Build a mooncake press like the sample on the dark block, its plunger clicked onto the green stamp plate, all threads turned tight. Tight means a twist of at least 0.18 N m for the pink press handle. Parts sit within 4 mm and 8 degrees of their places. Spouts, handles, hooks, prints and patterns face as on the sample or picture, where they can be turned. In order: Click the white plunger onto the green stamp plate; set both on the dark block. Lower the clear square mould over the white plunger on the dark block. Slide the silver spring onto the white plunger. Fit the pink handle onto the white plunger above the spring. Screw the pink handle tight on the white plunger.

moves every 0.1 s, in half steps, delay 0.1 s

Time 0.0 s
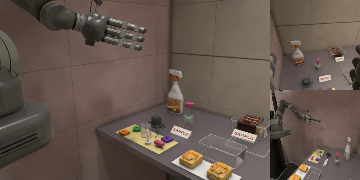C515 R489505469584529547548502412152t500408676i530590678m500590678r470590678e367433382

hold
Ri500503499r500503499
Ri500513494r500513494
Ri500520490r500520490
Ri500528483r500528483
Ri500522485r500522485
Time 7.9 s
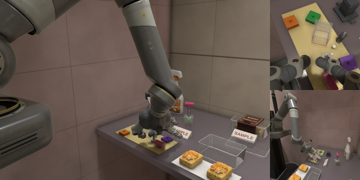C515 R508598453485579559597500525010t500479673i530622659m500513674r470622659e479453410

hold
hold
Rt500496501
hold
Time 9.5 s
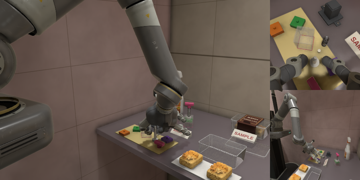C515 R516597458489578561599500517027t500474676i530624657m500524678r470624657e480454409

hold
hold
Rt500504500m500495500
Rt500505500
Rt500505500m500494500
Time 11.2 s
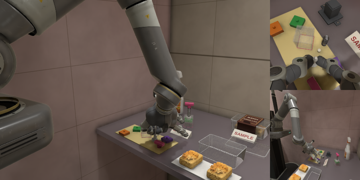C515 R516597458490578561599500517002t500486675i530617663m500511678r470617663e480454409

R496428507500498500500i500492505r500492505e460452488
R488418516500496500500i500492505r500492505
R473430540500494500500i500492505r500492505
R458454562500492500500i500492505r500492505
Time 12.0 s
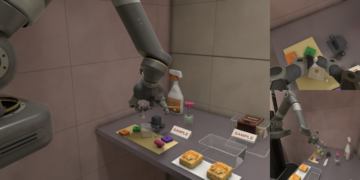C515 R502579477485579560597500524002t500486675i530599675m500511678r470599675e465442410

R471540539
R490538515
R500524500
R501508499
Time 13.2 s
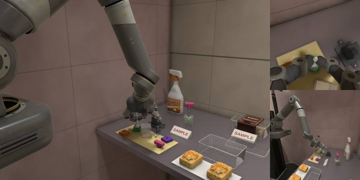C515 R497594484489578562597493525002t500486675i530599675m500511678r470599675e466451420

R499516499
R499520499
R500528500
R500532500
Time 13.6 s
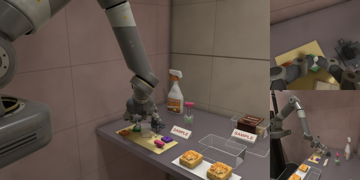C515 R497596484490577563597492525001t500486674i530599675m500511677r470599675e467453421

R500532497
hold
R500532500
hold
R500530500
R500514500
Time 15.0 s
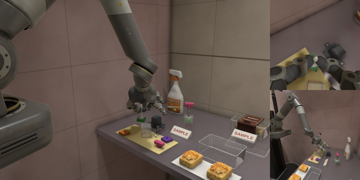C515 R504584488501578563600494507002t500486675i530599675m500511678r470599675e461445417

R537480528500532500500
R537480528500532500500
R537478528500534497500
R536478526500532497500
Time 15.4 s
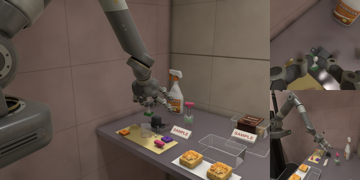C515 R512580494516578561598494482002t500486675i530599675m500511678r470599675e458444417

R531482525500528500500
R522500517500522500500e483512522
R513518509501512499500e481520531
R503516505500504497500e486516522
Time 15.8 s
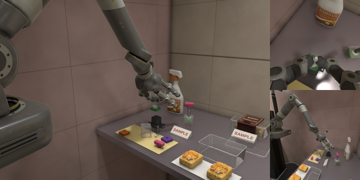C515 R519577499529578556592494461002t500486675i530599675m500511678r470599675e455444420

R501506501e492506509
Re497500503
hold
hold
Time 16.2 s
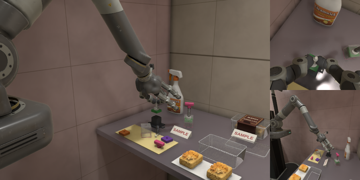C515 R520579500530578555591493460002t500486675i530599675m500511678r470599675e453446423

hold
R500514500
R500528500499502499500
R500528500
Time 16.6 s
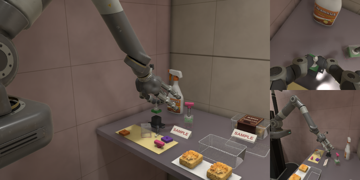C515 R520580500530578555591493460002t500486675i530599675m500511678r470599675e453447424

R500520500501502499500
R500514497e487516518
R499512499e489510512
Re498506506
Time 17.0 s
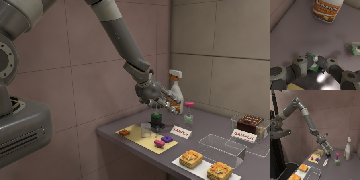C515 R520585500532577555591492458002t500486675i530599675m500511678r470599675e451451428

hold
hold
hold
Rt500520490m500468482
Rt500507497m500488495
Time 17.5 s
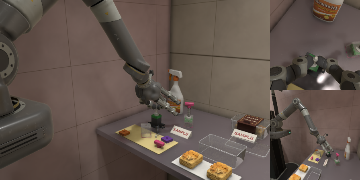C515 R520586500532577555591492458003t500485675i530599675m500512678r470599675e451452429

Rt500499500m500501500
Rt500498500m500502500
Rt500497500m500502500
Rt500496500m500503500
Rt500491501i500512492m500509500r500512492
Ri500519488r500519488
Rt500496501i500519487m500506500r500519487
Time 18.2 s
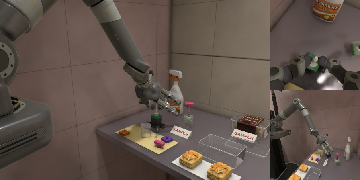C515 R520586500532577555591492458017t500478675i530605672m500519678r470605672e451452429

Ri500513490r500513490
hold
Ri500508493r500508493
Ri500507494
Ri500505496r500505496
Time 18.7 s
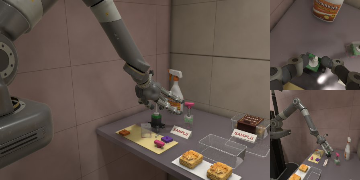C515 R520586500532577555591492458023t500476676i530619662m500522678r470619662e451452429

Rt500499500i500503497r500503497
Rt500496500m500503500
R495500493499508501500t500487500m500512500
R492500485499518504500t500481500m500519500
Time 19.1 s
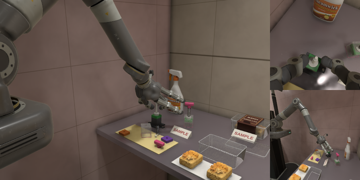C515 R520586500532577555591492458024t500475676i530624658m500523678r470624658e451452429

R486500480499526507500
R484502473498532509500
R484502470495534509500
R483500471495534509500
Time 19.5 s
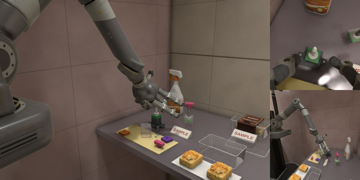C515 R517586495537580547582496442059t500458676i530625657m500541678r470625657e445450429

R484500470498536509500
R483502468498536509500
R483502471495534509500
R484500470495536509500
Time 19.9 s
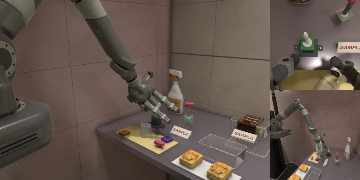C515 R514586488543583535563500423062t500456676i530625657m500542678r470625657e438448430

R484500470495536509500
R484502470496534507500
R486502471498534509500
R484502470496536510500
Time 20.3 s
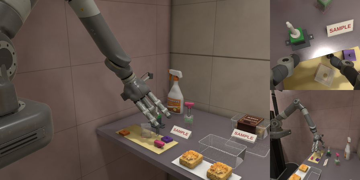C515 R510587481545587521540501409062t500456676i530625657m500542678r470625657e433447430

R486500471496534510500
R487502472496532507500
R490502478496526507500
R491500486498518506500
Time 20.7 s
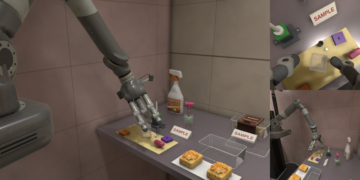C515 R507587474542590507515501401062t500456676i530625657m500542678r470625657e430447430

R495500493499510501500
hold
R500500500
hold
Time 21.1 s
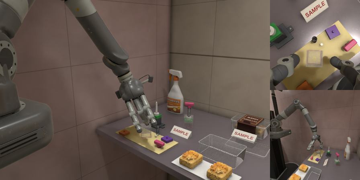C515 R505587472541591503506500400062t500456676i530625657m500542678r470625657e429447431

hold
hold
R500516500t500503499m500496499r500499501
R501530499t500506499i500496504m500491499r500496504
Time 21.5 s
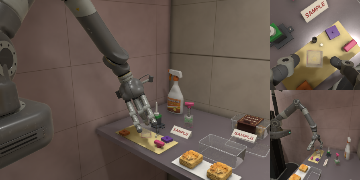C515 R506587472541591503506500400062t500456676i530625657m500542678r470625657e429447430

R501538499t500503500i500500501m500496500r500499501e500528521
R500540500t500499500i500501499m500502500r500501499e497530524
R500536500e498528520
R500528500m500503500r500503497e502520513
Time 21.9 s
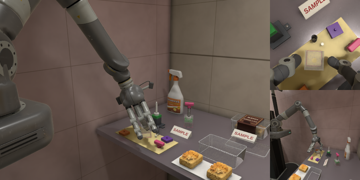C515 R506595472541591502506500400054t500460676i530624658m500537678r470622659e429453435

R500514500i500503497e502510507
R500502500e501502501
Rr500504496
hold
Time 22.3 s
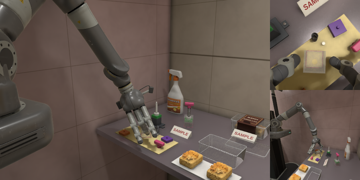C515 R506599472541591503506500400059t500458676i530622659m500540678r470622660e430456437

Rt500504500i500502498m500496500r500503497
hold
Rt500505500m500496500
Rt500505500i500503497m500496500
Rt500505500m500496500
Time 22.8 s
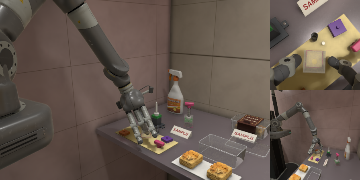C515 R506599472541591503506500400053t500460676i530621660m500537678r470621660e430456437

Rt500505500m500496500
Rt500505500m500496500
Rt500505500m500496500
Rt500505500m500496500
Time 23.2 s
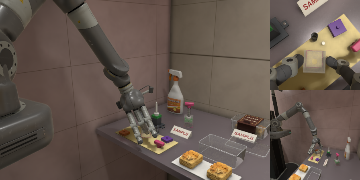C515 R506599472541591503506500400042t500466676i530621660m500532678r470621660e430456437

Rt500500501m500501500
Rt500504499i500502498m500493498r500502498
Rt500509497i500499501m500485496r500498501
R500498500500498500500t500513496i500495504m500479494r500494504
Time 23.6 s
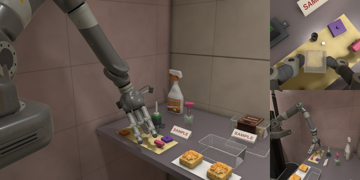C515 R506599472541591503506500400038t500469676i530620661m500530677r470620661e430456437

R500480500500494500500i500493506r500493505
R501456499500488500500t500514496i500492506m500480494r500495503
R503430503500482500500i500493505r500498501
R505416507500476500500r500501499
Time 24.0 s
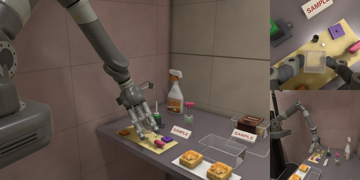C515 R506592472540591505513500401036t500469676i530611668m500529677r470606671e430452434

R511414521500470500500i500499501r500503498
R518424534499468501500
R527438548499468501500
R532450558500466500500
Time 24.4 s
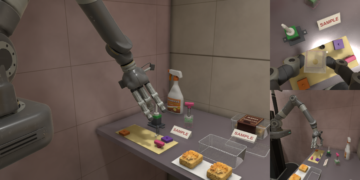C515 R509574478538591514535500406036t500470676i530608670m500529677r470604673e434439422

R534458565501466501500
R534462567501466501500
R535464566500468500500
R530470559501470499500
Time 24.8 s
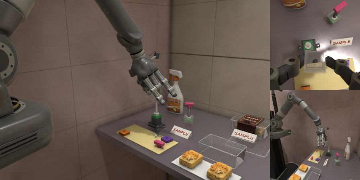C515 R516565492533592523558499419036t500470676i530608670m500529677r470605672e446438417

R521492543503480500500
R511512523501488501500
R505514510
R501506501
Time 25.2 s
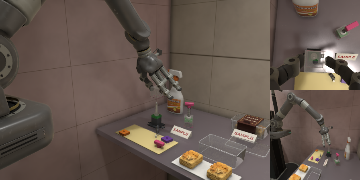C515 R520564501529592527569500427036t500470676i530608670m500529677r470605672e454441417

hold
hold
R499520501
R499538501
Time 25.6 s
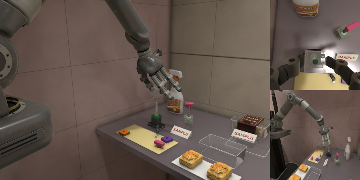C515 R520565501530591528569500427036t500470676i530608670m500529677r470605672e455442417

R499550501
R499554499
R500550497
R501542499
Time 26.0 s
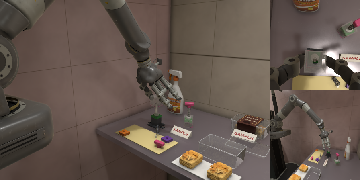C515 R520576501529592528569500427036t500470676i530608670m500529677r470605672e456446421

R500534500
R500524500
R500518500
R500512500
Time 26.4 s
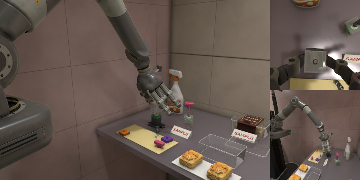C515 R520583501529591528569500427036t500470676i530608670m500529677r470605672e457451424

R500510500
R500510500
hold
hold
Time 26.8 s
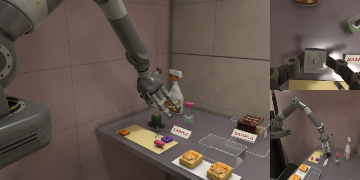C515 R520586501529591528569500427036t500470676i530608670m500529677r470605672e458452425

hold
R499514499
R499530499
R500540500
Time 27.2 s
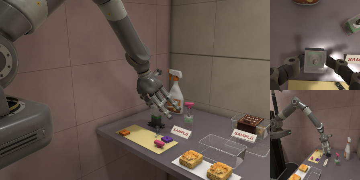C515 R520588501529591528569500427036t500470676i530608670m500529677r470605672e458453426

R501538501
R500532500
R499520499
R499508499
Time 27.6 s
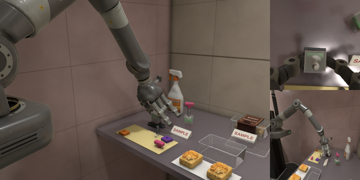C515 R520595501529592528569500427036t500470676i530608670m500529677r470605672e459458429

hold
R500502500
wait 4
Rt500509498m500487497r500502499
Rt500502499m500497499r500501500
Rt500499500m500501500
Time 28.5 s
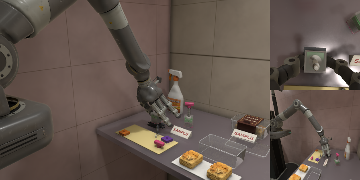C515 R520596501530591528569500427036t500470676i530608670m500529677r470605672e459459429

Rt500497500m500502500
Rt500496500m500503500
Rt500494500i500502499m500505500r500503498
Rt500493500i500509493m500506500r500508494
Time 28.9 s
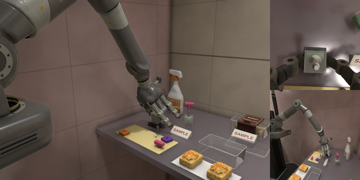C515 R520596501529591528569500427043t500466676i530608670m500532678r470605672e459459429

Rt500495500i500507495r500514490
Rr500512492
Ri500512490r500509493
Ri500509492r500506495
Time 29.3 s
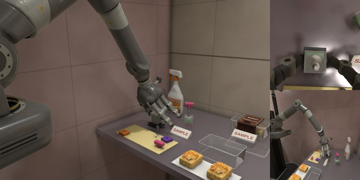C515 R520596501529591528569500427053t500461676i530615665m500537678r470615665e459459429

Ri500508493r500508493
Ri500505496r500507494
Ri500503497
Ri500504496
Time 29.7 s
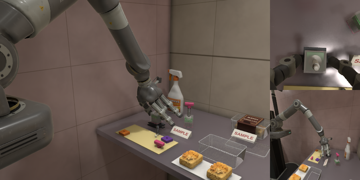C515 R520596501530591528569500427053t500461676i530622660m500537678r470623658e459459429

R500494500r500501499
R500476500503500497500
R500452497505498497500
R500430492507496495500
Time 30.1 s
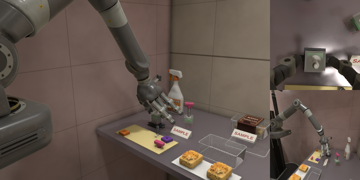C515 R520592501531591529569500428053t500461676i530624657m500537678r470624657e459457429

R499424477508494491500
R496440451511492488500
R496466424515492486500
R498498409515492486500
